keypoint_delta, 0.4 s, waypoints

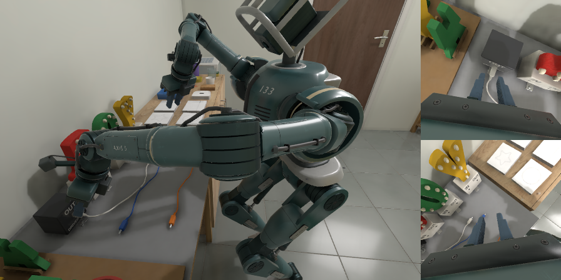R -147 273 716, -36 86 35, 70 1 72, 27. L -347 409 365, -49 87 -2, -5 -1 100, 27. Base. Camera 481, -2 52 85, 100 4 0

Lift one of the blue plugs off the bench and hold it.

R500500500 L526487522496501441537500453 B500500500
